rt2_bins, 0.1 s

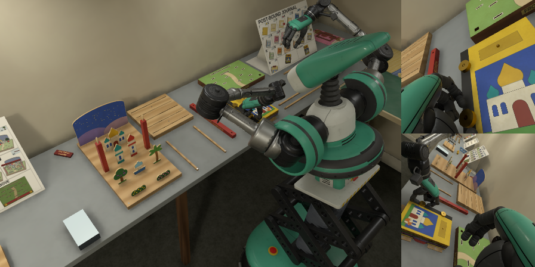R 482 -290 259, 5 24 -97, 23 94 25, 36, tips 15 22 125, 23 73 125, 6 72 125, -10 40 66, -21 39 59. L 429 9 32, 0 0 -100, -97 -26 0, 18, tips 17 -23 107, 17 -70 108, 7 -43 74, -10 -40 66, -21 -39 59. Base. Camera -288 914 992, 56 -47 -68, -65 -76 0

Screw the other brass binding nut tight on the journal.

0 128 128 128 128 128 128 159 128 128 128 128 128 128 128 128 128 128 128 128 128 128 128 128 128 128 128 128 128 224 128 128 128 128 128 128 128 128 128 128 128 128 128 128 128 128 128 128
